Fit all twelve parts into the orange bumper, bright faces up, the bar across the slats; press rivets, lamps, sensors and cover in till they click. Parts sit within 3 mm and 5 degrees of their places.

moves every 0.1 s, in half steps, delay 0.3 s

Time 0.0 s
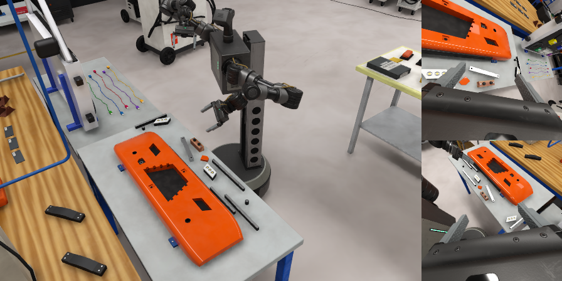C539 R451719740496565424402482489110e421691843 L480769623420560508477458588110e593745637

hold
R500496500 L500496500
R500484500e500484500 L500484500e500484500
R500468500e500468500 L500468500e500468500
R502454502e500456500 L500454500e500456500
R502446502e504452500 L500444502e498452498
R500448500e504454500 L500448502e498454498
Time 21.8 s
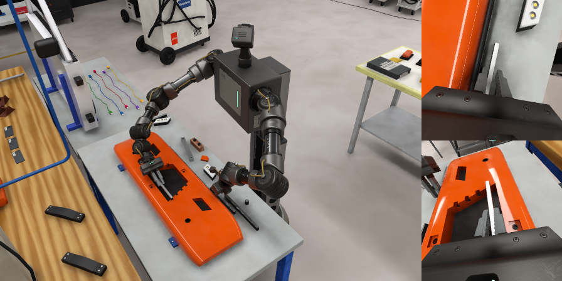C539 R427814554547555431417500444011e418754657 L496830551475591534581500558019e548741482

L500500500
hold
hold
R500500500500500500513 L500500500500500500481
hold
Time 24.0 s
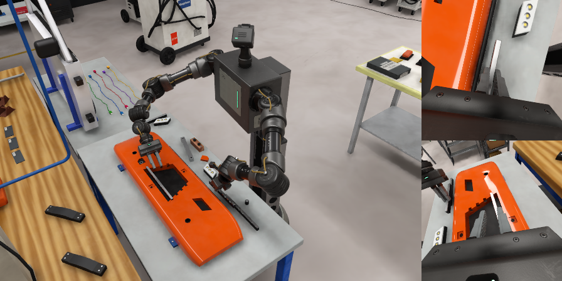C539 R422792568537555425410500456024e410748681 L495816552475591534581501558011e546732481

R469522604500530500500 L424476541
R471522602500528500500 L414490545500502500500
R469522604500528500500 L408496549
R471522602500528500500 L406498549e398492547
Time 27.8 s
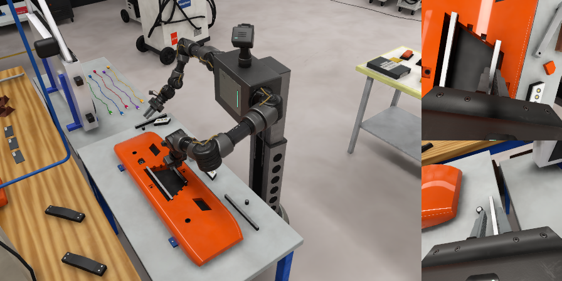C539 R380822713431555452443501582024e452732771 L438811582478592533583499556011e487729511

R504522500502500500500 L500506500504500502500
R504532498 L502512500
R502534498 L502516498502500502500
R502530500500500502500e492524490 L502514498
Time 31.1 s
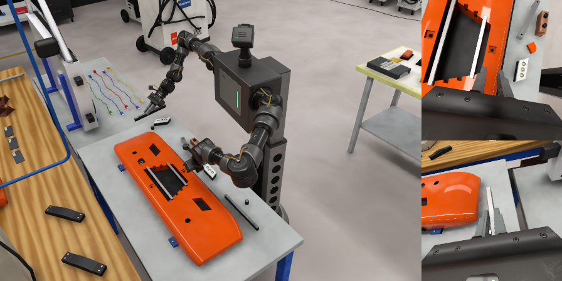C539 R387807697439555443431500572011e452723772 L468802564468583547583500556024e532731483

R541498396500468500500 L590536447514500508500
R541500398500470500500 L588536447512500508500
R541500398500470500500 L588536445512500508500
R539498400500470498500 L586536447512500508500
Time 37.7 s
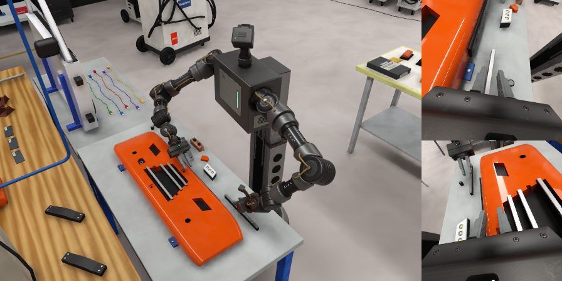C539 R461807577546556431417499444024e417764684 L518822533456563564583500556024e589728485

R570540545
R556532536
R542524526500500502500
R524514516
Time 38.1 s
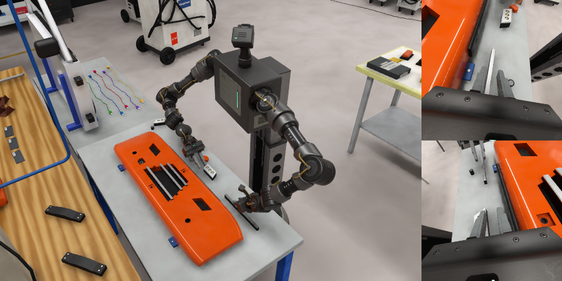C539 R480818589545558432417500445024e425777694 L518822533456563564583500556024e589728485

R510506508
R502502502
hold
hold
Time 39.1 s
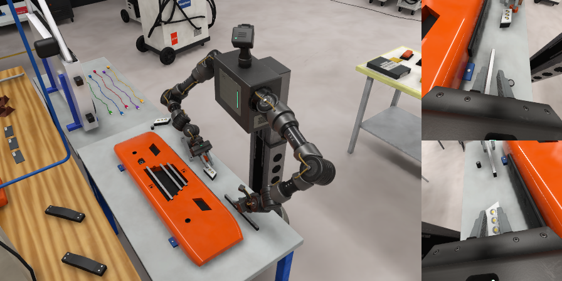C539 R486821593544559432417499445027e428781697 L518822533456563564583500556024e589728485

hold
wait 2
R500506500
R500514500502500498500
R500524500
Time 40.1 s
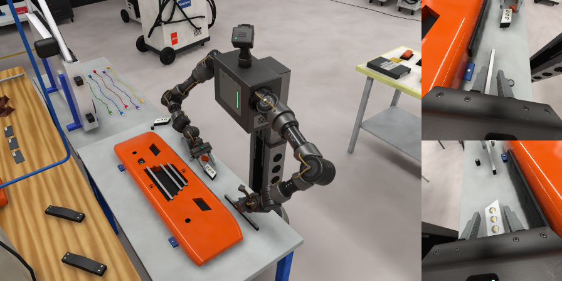C539 R486826593545559433417500445052e430782698 L518822533456563564583500556024e589728485

R500506500
hold
hold
hold
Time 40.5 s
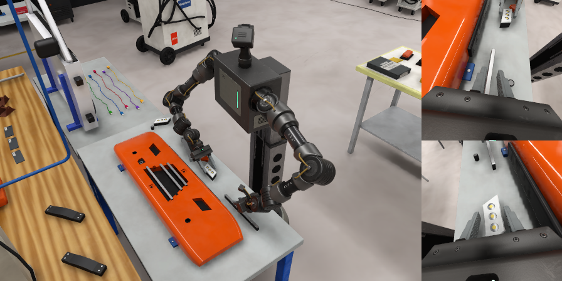C539 R486829593545559433417500445052e431784698 L518822533456563564583500556024e589728485

R500500500500500500460
R500500500500500500460
R500500500500500500460
hold
R500500500500500500460
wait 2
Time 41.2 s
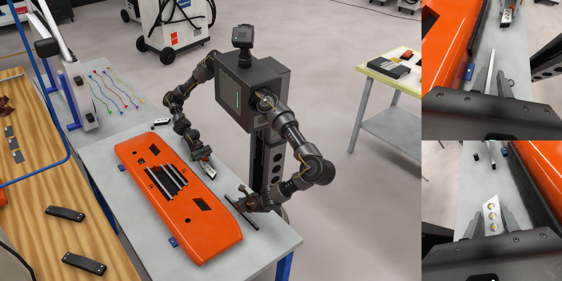C539 R486829593545559433417500445040e432784698 L518822533456563564583500556024e589728485

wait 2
R500498500
R500492500
R500484500
R500474500
R500464500
R492454504
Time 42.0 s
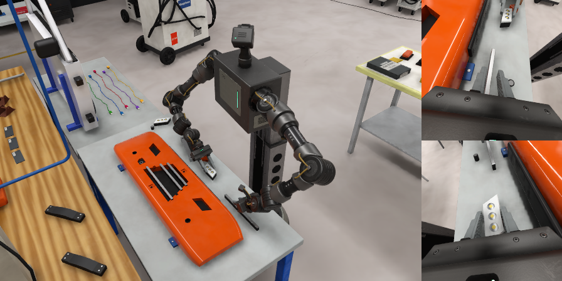C539 R486828593545559433417500445040e431783698 L518822533456563564583500556024e589728485

R480448510
R464450514
R448454522
R428462529
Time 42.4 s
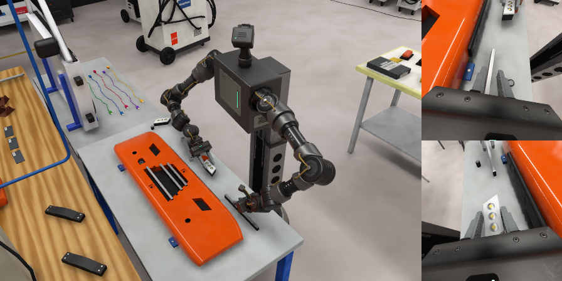C539 R484819594545559433417500445040e427779698 L518822533456563564583500556024e589728485

R412468535
R400472539
R398474541
R398476541
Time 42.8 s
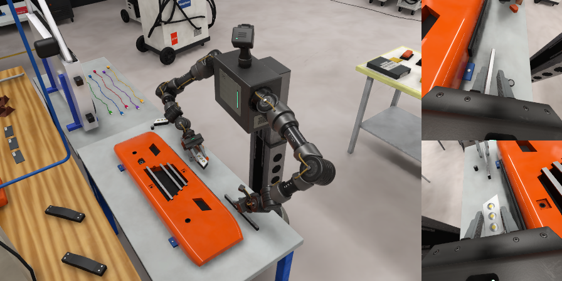C539 R470811599545559433417500445040e420768706 L518822533456563564583500556024e589728485

R398476541e486442546
R398474539
R396474539
R396474541
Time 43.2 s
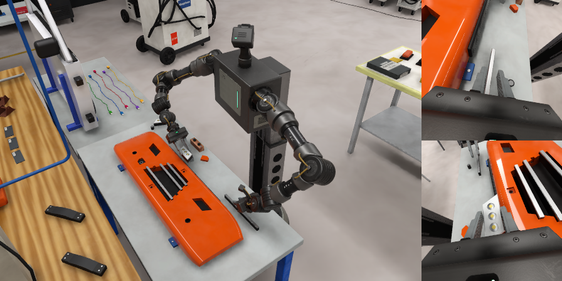C539 R449806608545559433417501445040e417757716 L518822533456563564583500556024e589728485

R396474541
R404480539500498500500
R412488535
R428500527
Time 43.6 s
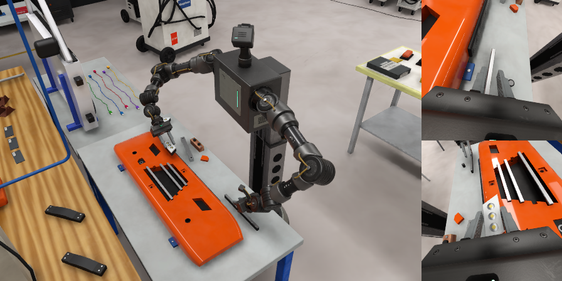C539 R427800617545559433417500445040e415747722 L518822533456563564583500556024e589728485

R444514522
R464526516
R478530510
R492530504
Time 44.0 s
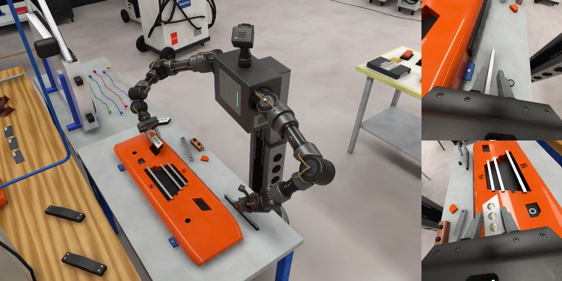C539 R412800623546559433417501444040e413743721 L518822533456563564583500556024e589728485

R496526500
R500518500
R500508500
hold
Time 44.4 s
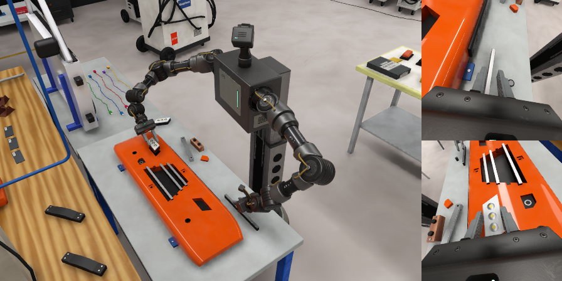C539 R409806624546559433417500444040e413745720 L518822533456563564583500556024e589728485

hold
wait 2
R502506500
R502512500 L500502500
R502514500 L500512500
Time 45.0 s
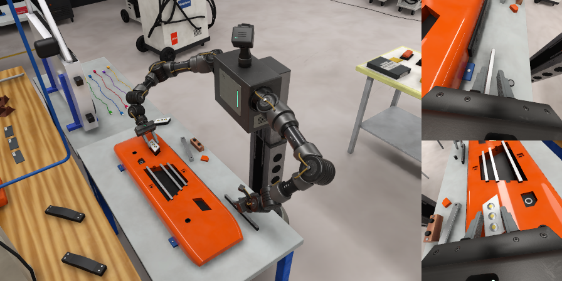C539 R409807624546559433417500444040e413745719 L518822533456563564583500556024e589728485

R500514500 L500522502
R500516500 L500530502502498500500
R500518500 L500534500
R500516500 L502530500
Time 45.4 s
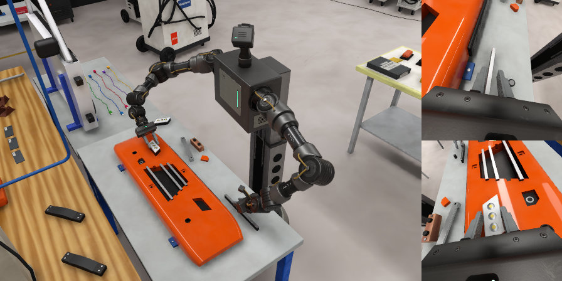C539 R409810624546559433417500444040e413747719 L518825533457563564583500556024e588729485

R500512500 L500522498
L500512500
hold
hold
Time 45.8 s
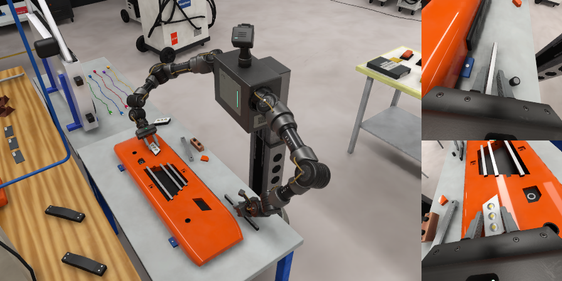C539 R409813624546559433417500444040e414748718 L518831533456563564582499557024e585733484

hold
R500500500500500500510 L500498500500500502476
R500500500500500500508
hold
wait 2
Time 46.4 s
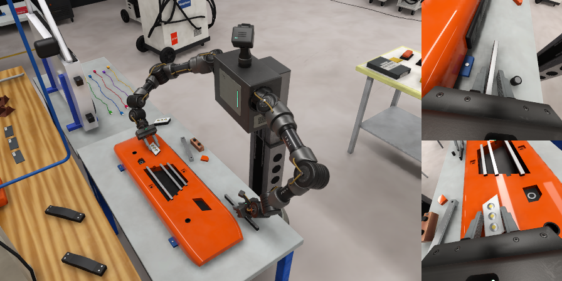C539 R409813624546559433417500444040e414748718 L518831533455562564582500557023e585733484

hold
R500492500
R500478500
R510476510500500498500
R530488526502500496500 L500498500
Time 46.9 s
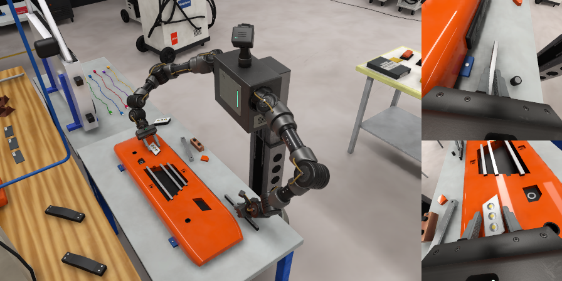C539 R409813624546559433417500444048e414748718 L518831533455562564582500557011e585733484

R534504530504500496500 L500490500
R520510518 L500476502
R506518506500500498500 L500458500
R502528504 L500442500
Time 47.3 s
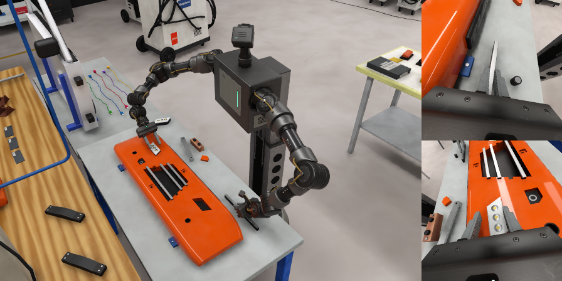C539 R412810627546559434417502444048e415747723 L518831533455562564582500557011e585733484

R504540508 L494432502
R506552512 L482426508
R504550512 L462430516
R502534510 L442444522
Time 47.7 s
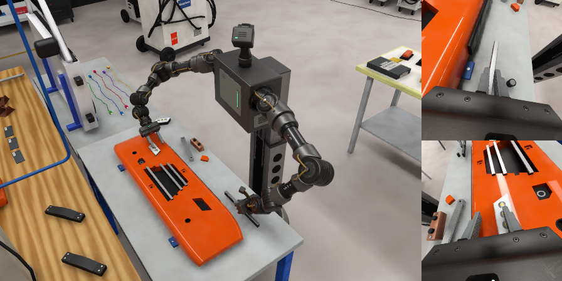C539 R414812628547557433417501444047e416748724 L518821533455562564582501557011e591727485

R500516504 L422462527500502498500
R498496498 L408478533
R502472496 L402490539e412526477
R510440498506502498500 L400496543e402532481
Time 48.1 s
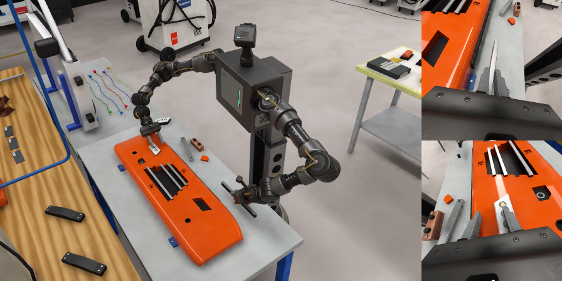C539 R414812629546556431417498444048e416749725 L513809536455562564582501557011e591724486

R522432502504504500500 L404496541e400530487
R534450506502506502500 L406498545e398530493
R550484506502508500500 L400498543
R562514508502512500500 L398500543
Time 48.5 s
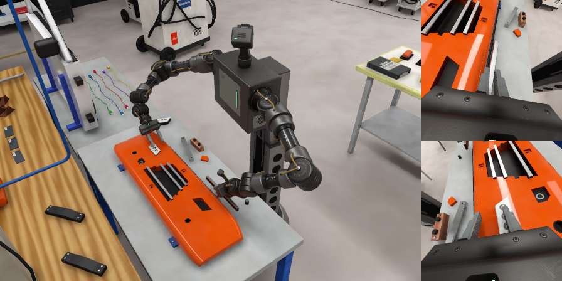C539 R414806628547558433417503444048e416746726 L492807543456563564583500556011e575730481

R570536511502514502500 L400500541
R582550513500516504500 L402498543
R588558513500516504500 L402498543
R588562513502516502500 L404498541
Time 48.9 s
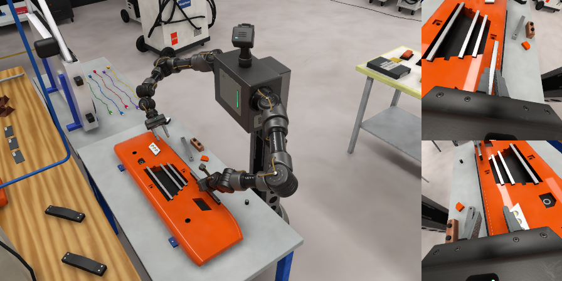C539 R426802630541560431413503451048e421746736 L470807553456563565583500556011e548738482

R580558511502514502500 L402498541e400506531
R570550509502514502500 L400500541
R554540506500512502500 L406500541
R540528506500508502500e518518508 L416500535
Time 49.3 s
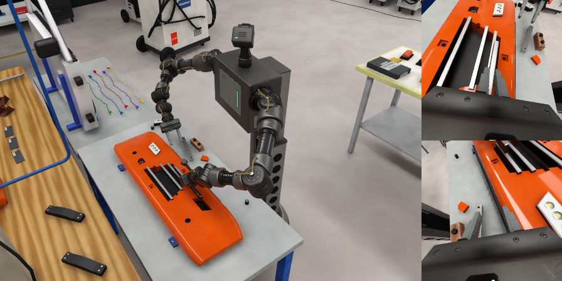C539 R441813632532562428408501460048e427752741 L452806561456563565583500556011e532741485

R526518504 L434504529
R512508502500502500500 L450510522
L466512514
L482512506
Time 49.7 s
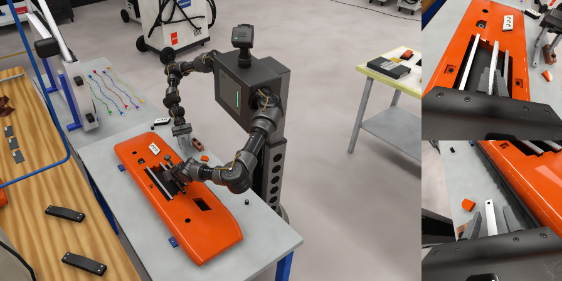C539 R454822634525563426405500468048e433759744 L430806570456563565583500556011e510742495

L492510502
L500510502
hold
hold
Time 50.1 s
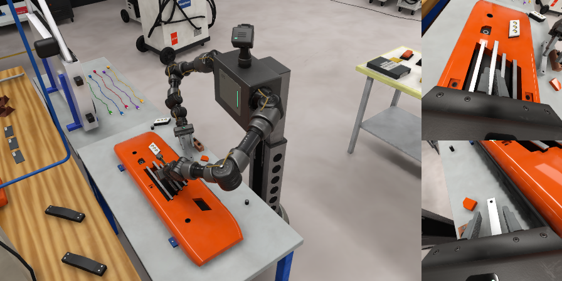C539 R455823634525563426405500469048e433759744 L424808573456563564583500556011e506744498

L500500498
hold
hold
hold
R502500500500500500489 L500502498498500500500
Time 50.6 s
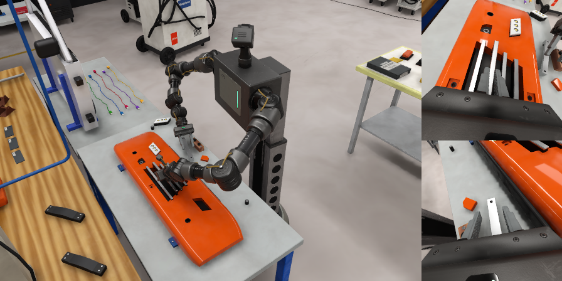C539 R455823634525563426405500468048e433759744 L424810573456563564583500556011e506744499

L500506496498500498500
L500508498498500498500
L502508500
L500506502
R500502500 L498504504
R500510500 L498504504502500502500
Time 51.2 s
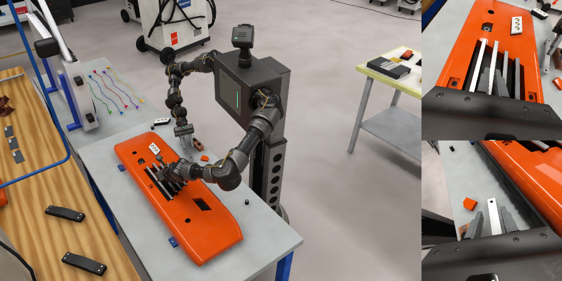C539 R455823634525563426405500468037e433759745 L424811573457564564583500556011e505745499

R500520498502500500500 L500506500504500502500
R500530498 L500510498
R500532498 L502514498
R500528500 L502516500
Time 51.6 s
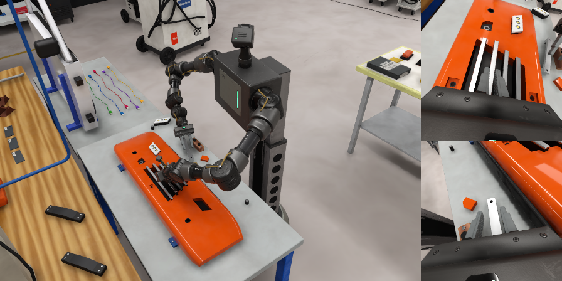C539 R455823634525563426405500468037e434759744 L424812573456563564583500556011e505745500

R500520502 L500512500
hold
R500504500
hold
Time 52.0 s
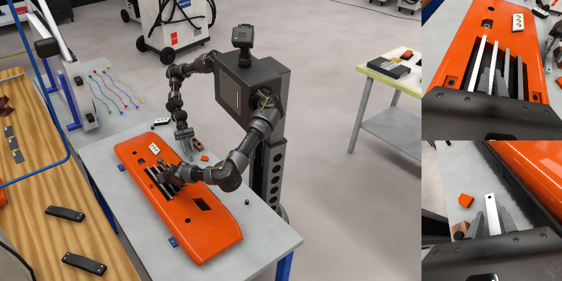C539 R455830633525563427405500468037e435763743 L424815573456562565583500556011e506748500

hold
hold
R500498500500500500464 L500502500500500500515
hold
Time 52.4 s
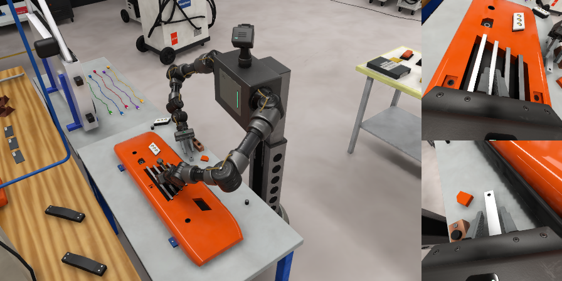C539 R455831633525563427405500468037e435763743 L424815573456562565583500556011e506748500

hold
L500500500
hold
hold
L500492500
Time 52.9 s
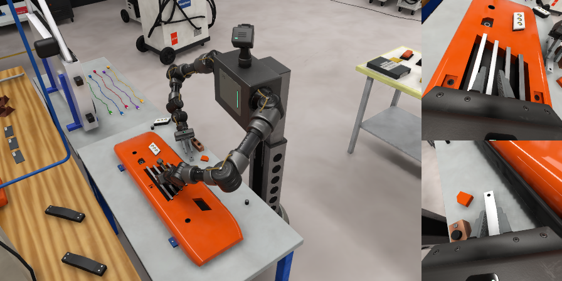C539 R455831633525563427405500469023e435763743 L424816573456562565583500556026e506748500

L500480500
L500464500
R500498500 L500448500
R500490500 L508440498
R500476500 L520440494500496500500
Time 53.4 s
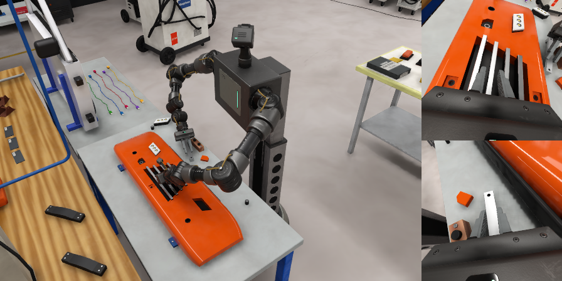C539 R455831633525563427405500468023e435763743 L424814573456562565583500556026e506747500

R500456500 L538450488500492500500
R502438500 L554466484500490500500
R500428494500502500500 L572488479500486500500
R496424486500506500500 L588510473500482500500
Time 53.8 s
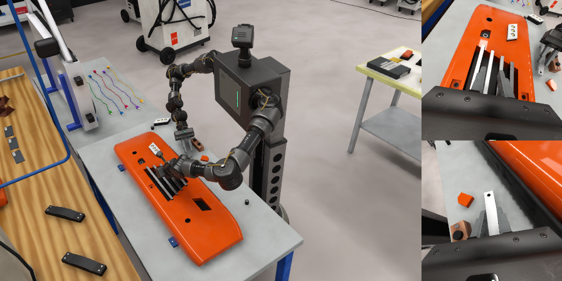C539 R454828633525563427405500469023e434761744 L426801572455562564581500558026e510740494

R488430472500512500500 L596522471500480500500
R482444460500520500500 L600526469500480500500e602512469
R478462446500526500500 L600528469500478500500e606510475
R473480436500532500500 L602528469500478500500
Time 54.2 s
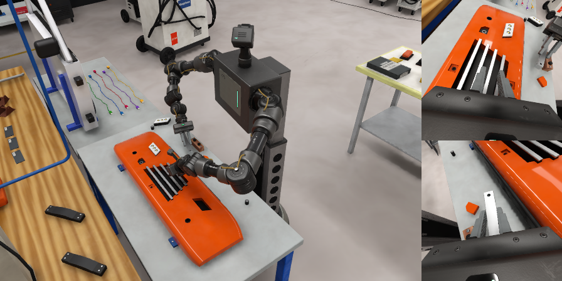C539 R454815632523563426404500471023e432756744 L439799568449563559576500565026e522740489

R467492426498538500500 L604528471500478500500
R465498424500540502500e479542422 L604528469500478500500
R467498424500540502500e479538414 L600528469500480500500
R467498426500540500500 L600528469500480500500
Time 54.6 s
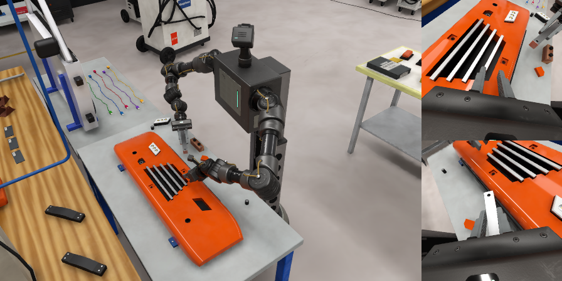C539 R449806620507563423400500491023e426761733 L463805561439563549563501578026e551743483

R465498424500540500500 L602528469500478500500
R467496424500540502500 L604528469500478500500
R467498426500540502500 L602528469500478500500
R467500426500540500500 L602528469500478500500
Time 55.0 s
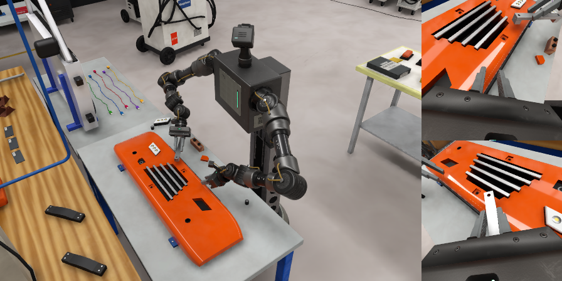C539 R442806604485563424402500520023e422768714 L484811554433563539550501586026e574743484

R467500426500540500500 L600528469500478500500
R467498424500540500500e515520368 L602528469500478500500
R465496424502538502500e537534372 L596526471500480500500
R465498426502538500500 L582522475500482500500
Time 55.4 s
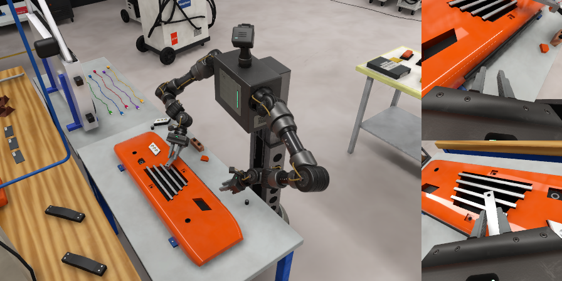C539 R436805590467563430410500543023e422772697 L503816549428563529538501592026e587739486

R471502432502538500500 L562516480500486500500
R472504440500534500500 L546512486500490500500
R476506450500528500500 L528508492500494500500
R480508460500522500500 L512504496
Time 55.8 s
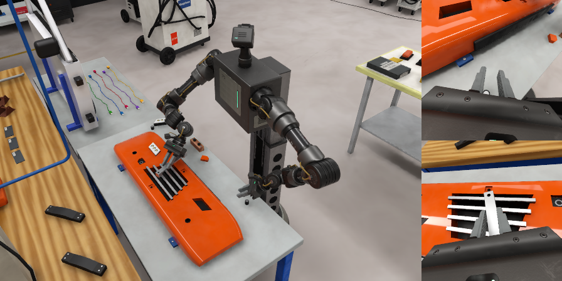C539 R428805574448563442425500566023e428778672 L523821543425563519525500597026e596735489

R488512474500514500500
R492510486500508500500
R498512496 L500500502
R500508500
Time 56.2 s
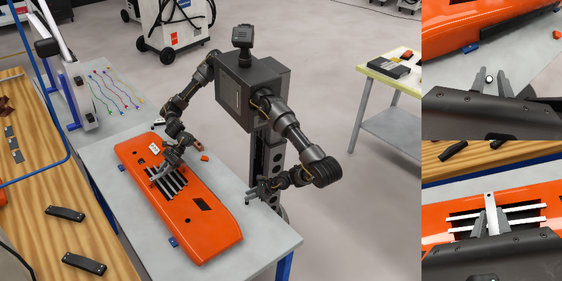C539 R423806562437563455442500581023e433775655 L529823540424563515520500598026e598735490

R500506502
R500502500
hold
hold
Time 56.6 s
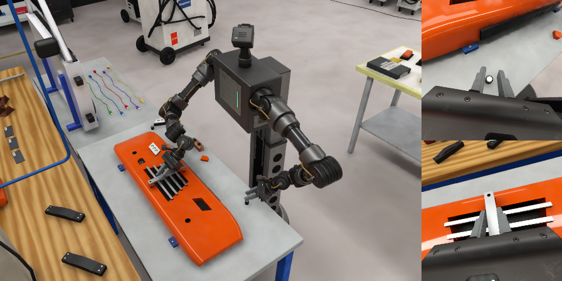C539 R423808561436563456444500583023e432774654 L529823541424563515520500598026e598735490

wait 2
R500508502 L500500500500500500506
R498514502498502500500
R498516502 L498508500500498500500
R500512500 L498518502
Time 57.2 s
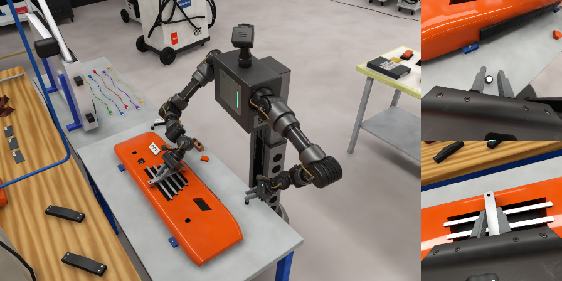C539 R423808561436563456444500583023e432774654 L529823541424563515520500598026e598735490

R502510500 L500528502
R502508500 L500532502
L500526500
L500518500
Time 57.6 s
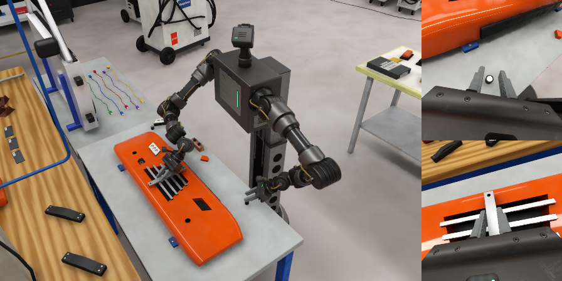C539 R422812561435562456444500583023e430771653 L529826541424563515519500598032e597738490

L500510500500498500500
hold
hold
hold
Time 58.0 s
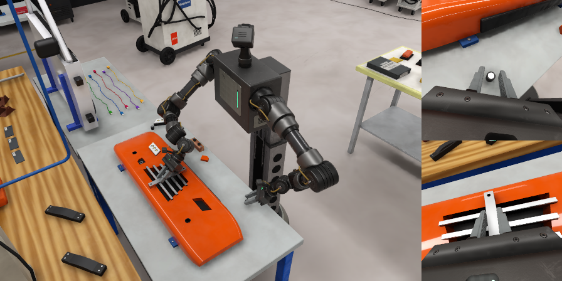C539 R423812561436563457444500583023e430772654 L529831541424563514519500598032e596741491

R498500500500500500513 L500498500500500500468
hold
hold
hold
hold
